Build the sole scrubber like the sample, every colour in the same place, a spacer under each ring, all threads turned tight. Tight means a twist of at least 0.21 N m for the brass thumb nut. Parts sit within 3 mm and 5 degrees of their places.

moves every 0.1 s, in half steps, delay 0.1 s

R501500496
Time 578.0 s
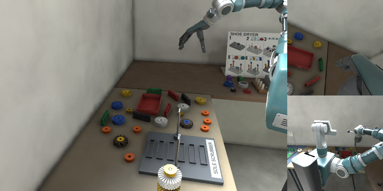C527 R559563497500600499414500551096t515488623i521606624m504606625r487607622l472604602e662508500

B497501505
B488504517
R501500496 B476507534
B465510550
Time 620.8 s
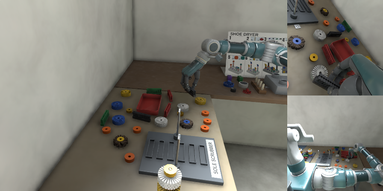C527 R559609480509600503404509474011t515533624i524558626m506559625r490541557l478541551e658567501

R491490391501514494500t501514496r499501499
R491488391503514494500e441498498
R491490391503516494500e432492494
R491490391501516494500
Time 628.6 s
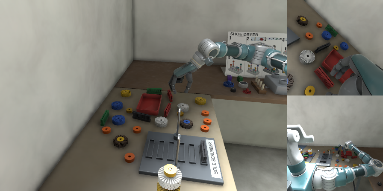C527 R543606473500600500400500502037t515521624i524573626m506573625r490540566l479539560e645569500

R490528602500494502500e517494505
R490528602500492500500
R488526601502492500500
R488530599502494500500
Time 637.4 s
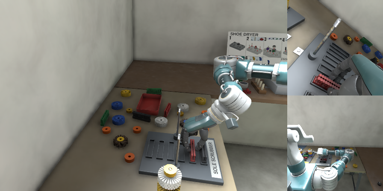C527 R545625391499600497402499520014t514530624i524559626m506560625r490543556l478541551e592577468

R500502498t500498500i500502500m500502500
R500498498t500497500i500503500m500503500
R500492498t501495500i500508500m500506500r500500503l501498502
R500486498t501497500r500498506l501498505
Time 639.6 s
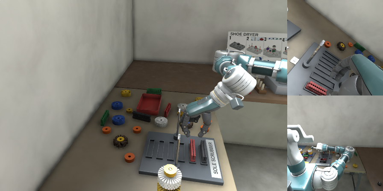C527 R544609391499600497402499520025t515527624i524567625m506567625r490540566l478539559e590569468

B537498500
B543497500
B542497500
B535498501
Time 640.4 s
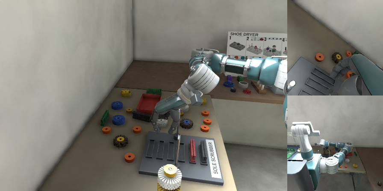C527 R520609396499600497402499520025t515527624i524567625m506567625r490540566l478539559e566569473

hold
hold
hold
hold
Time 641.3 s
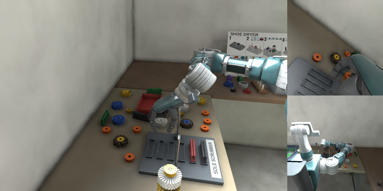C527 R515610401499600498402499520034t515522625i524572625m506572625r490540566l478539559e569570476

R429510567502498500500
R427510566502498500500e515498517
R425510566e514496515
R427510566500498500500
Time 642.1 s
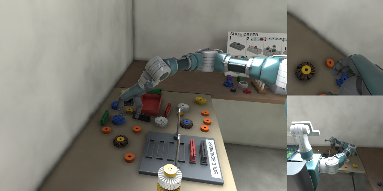C527 R485613428500600498401501517037t515521624i524573625m506573625r490540566l478539559e573571480

R427510566502498500500
R427510566502498500500
R428508562e473496467
R433508559502498502500e467498459
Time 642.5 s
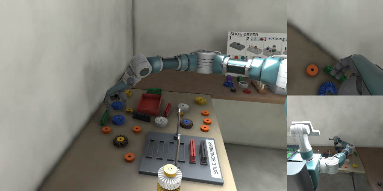C527 R470616442501600500401501515037t515521624i524573625m506573625r490540566l478539559e569572475

R445504549e471496460
R459506533
R479502517
hold
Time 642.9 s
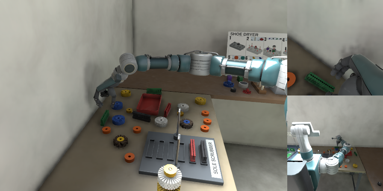C527 R457617454500600500401500514037t515521624i524573625m506573625r490540566l478539559e562572466

hold
R502500498500500500500
hold
hold
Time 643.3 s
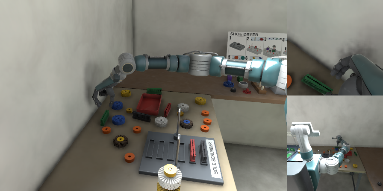C527 R456617454500600500401500514037t515521624i524573625m506573625r490540566l478539559e562572466

hold
hold
R504500499
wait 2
R503500496
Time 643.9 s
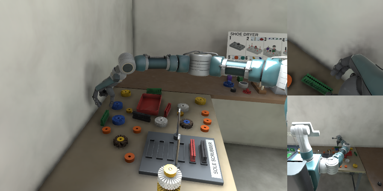C527 R456617454500600500401500514037t515521624i524573625m506573625r490540566l478539559e562572467

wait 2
R500514486t500506500i500496500m500495500
R498528475500498500500
R497540471t500506500i500496500m500495500
R498540479t500505500i500496500m500495500
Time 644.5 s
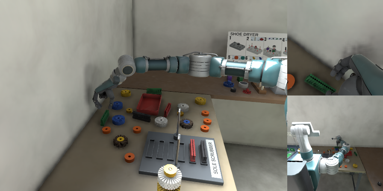C527 R456621451500600500401500513028t515526624i524569625m506568625r490540566l478539559e562574465

R500536488t500504500i500496500m500495500
R503530494t500504500i500496500m500495500
R502520498t500504500i500496500m500495500
R500510498t500504500i500496500m500495500
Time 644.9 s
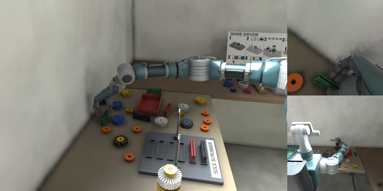C527 R456628449500600500401500513018t515530624i524565625m506563625r490540566l478539559e561577464

R502504498t500505500i500496500m500495500
Rt500500499i500496501m501500500
Rt500500499i500495500
Rt500507498i499498499m500496498
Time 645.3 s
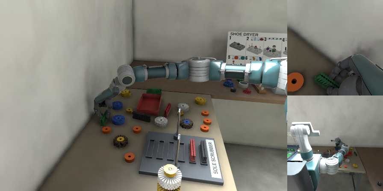C527 R456629449500600500401500513013t515532625i524561626m506560626r490540566l478539559e561577464

Rt501514497i499497498m499493498r500500497l501501498
Rt502518495i499496498m499492497
R503498496i499494497r500500497l501501497
R503476496t501515495m500491496r500500497
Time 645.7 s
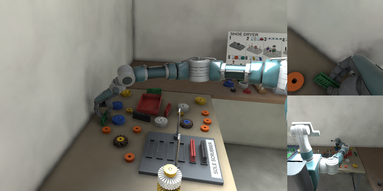C527 R456629449500600500401500513011t515534624i524561625m506560626r490540564l479540558e561578464

R505450493r500500497l500500498
R516430477500500498500i499493498r500500497l500500498
R532430455501500494500e502460511
R548450435501500492500r500501497l500501498
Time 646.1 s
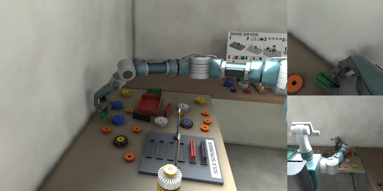C527 R457620448501600500401501513011t515534624i524561625m507560626r490540561l479540555e562574465

R560474423501500492500
R567492419502502490500
R569498421502502490500r500501498l500501498
R575502424499500492500e508494512
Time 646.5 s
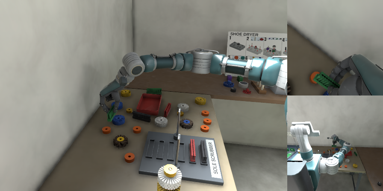C527 R469613433506600501401506514011t515534624i524561625m507560626r490541558l478541553e564569469

R580504429499500492500
R585502436499500492500r499501499
R586502440502500490500
R589502445502502490500
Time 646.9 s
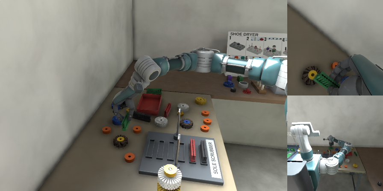C527 R488613417512599501402512514011t515534624i524561625m507560626r490542556l478542551e566569472

R591502447502502490500e505492507
R594504450499500492500
R594504452499500492500
R594504452500500490500
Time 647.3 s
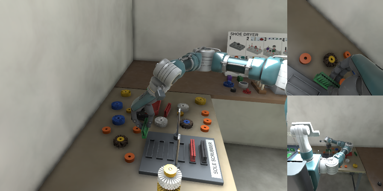C527 R507613406518598501403517515011t515534624i524561625m507560626r489543556l478542551e567569473

R592504449502502490500
R592508449502502490500e488496486
R585514454501500492500
R563522467501500494500
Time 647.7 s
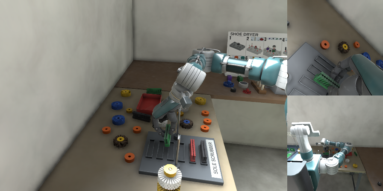C527 R525614398523597502404522517011t515534624i524561625m507560626r489543556l478542551e566569471

R538528478499500496500
R518522489499500496500
hold
hold
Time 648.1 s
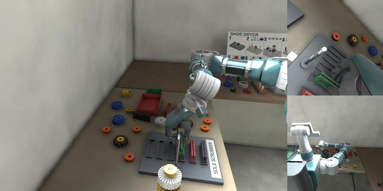C527 R534619393526597501405525517011t515534624i524561625m507560626r489543556l478542551e564571470

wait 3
R500502498
Rt500514496i499494498m499490495
hold
R501502496
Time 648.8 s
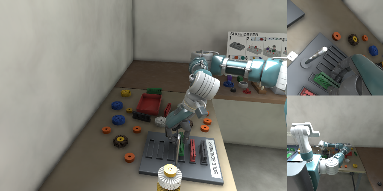C527 R534619393527596501405526516011t515534624i524561625m507560626r489543556l478542551e564571470

hold
hold
R502504498501494496500
R501510496499490492500
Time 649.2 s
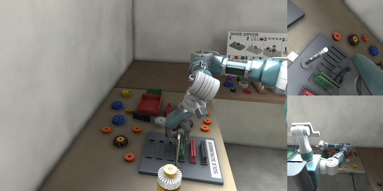C527 R534619393527596502405526516011t515533625i524560625m507559625r489543556l478542551e564571469

R501516496
R500518498
R502516498
R503512496
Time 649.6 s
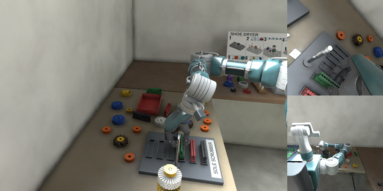C527 R534621393530595502405530512011t515533625i524560625m507559625r489543556l478542551e564573469

R501508494
R499504492
R501504494494500501500
R502504498489502502500
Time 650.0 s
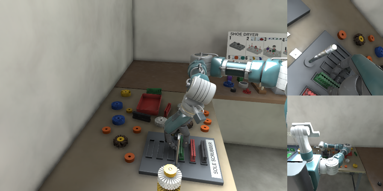C527 R534623392530595502405530512011t515533625i524560625m507559625r489543556l478542551e564574469

R500504502491502503500m499492497
R496502501
R498502500499500506500
R502504500502500513500
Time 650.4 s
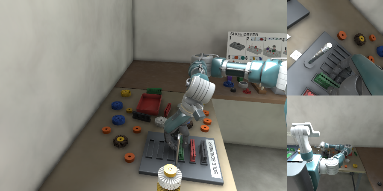C527 R533624392529596497405529511011t515533625i524560625m506559625r489543556l478542551e566575472

R508506499504500521500
R513508498505500527500
R515508497505500529500
R513508498506500525500
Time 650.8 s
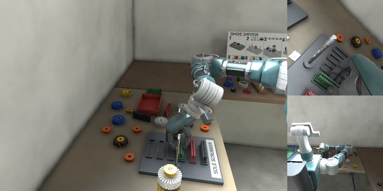C527 R535624392513599499402513512011t515533625i523560625m506559626r489543556l478542551e567576472

R509506497503500515500
hold
R502506498
hold
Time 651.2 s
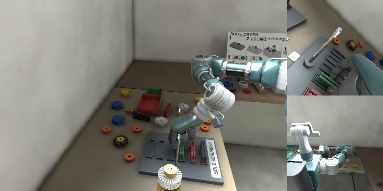C527 R535624392504600501401504512011t515533625i523560625m506559626r489543556l478542551e567576472

R500502498500500500500
hold
hold
R502502498
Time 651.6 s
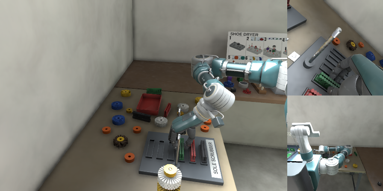C527 R535624392504600500401504512011t515533625i523560625m506559626r489543556l478542551e567576472

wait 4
Ri499495499
R502504498t500507498i500498499m500496498
R502506498502502500500t500499500i500500499m500501500
Ri500501500
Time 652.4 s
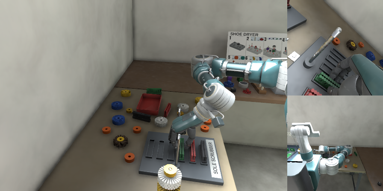C527 R535624392504600500401504512011t515533625i523560625m506559626r489543556l478542551e567576472

Rt500499500i500502500m500502500
Rt500498500i500503501m500502500
R500500498t500497500i500503500m500503500
R500494498t500495500i500505501m500506500r500498503l500500502
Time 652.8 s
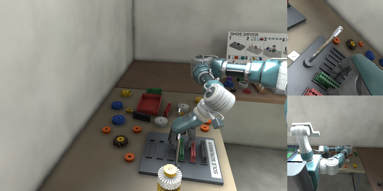C527 R536625392504600501401504513017t515530625i524563625m506562626r489543556l478542551e567577472

R500484498i500503500r500498506l501498505
R502474498t500498499r501498506l501497504
R502470498r500500502l501498504
R502480498r500500502l500500503
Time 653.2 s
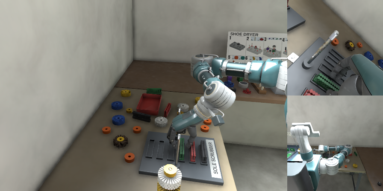C527 R535622392504600501401504513025t515526625i524566625m506567626r490540561l478540555e566575472

Rr500500502
Rr500499503l500500502
Rr500500502
R500496498500502500500t500497500i500504500m500503499r500500502
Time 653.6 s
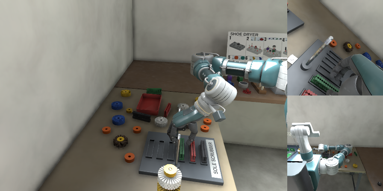C527 R535619392504600501401504513025t515526624i524566625m506567626r490540564l478539559e566574472

R501476508500508500500t500494500i500506500m500506499l501500501
R499452518500514500500m500505500
R499426530500520502500
R497410538500524500500e518398515
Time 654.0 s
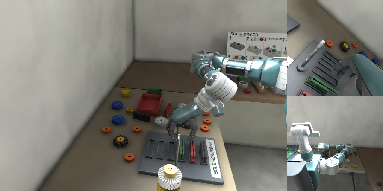C527 R535612395504600501402504520036t515521624i524572625m506573625r490540566l479539560e567569473

R497404542502526500500e527374519
R497402542502528502500e536382517
R497410550500528500500e547402519
R495416562500526500500e559414525
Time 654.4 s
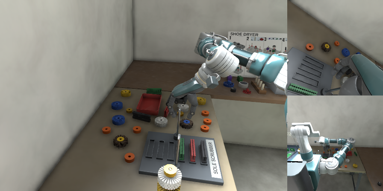C527 R534595403503600500407503536037t515520624i524572625m506573625r490540566l479539560e572550476

R494438578500526500500e563446536
R492462592502528500500e559480543
R488492599502528500500e553510546
R488516601502526500500e549526545
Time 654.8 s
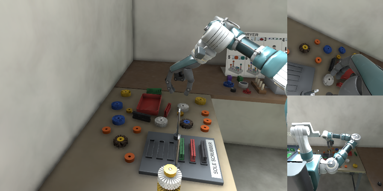C527 R532581420503600500416503554037t515520624i524572625m506573625r490540566l479539560e584538483

R490530600502526502500
R491538598502528502500
R491540596502528500500
R491540596502526500500
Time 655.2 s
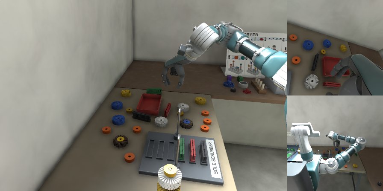C527 R530586442502600499428502569037t515520624i524572625m506573625r490540566l479539560e594545492

R491540596502526502500e542524526
R491540598502528502500
R491538598502528500500
R489540598500526500500
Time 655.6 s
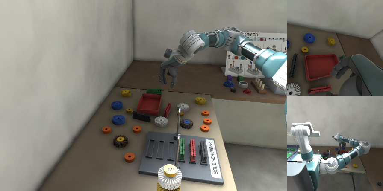C527 R527595466502600500445501584037t515520624i524572625m506573625r490540566l479539560e604553499

R489540596500526502500
R491540596502528502500
R491538596502528502500
R491538598502528500500e508508503
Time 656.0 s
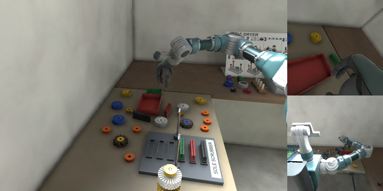C527 R524603487501600499463501593037t515520624i524572625m506573625r490540566l479539560e608558501

R491538598502528500500e504512503
R489538596502526502500
R491538596502526502500
R492536590502524502500
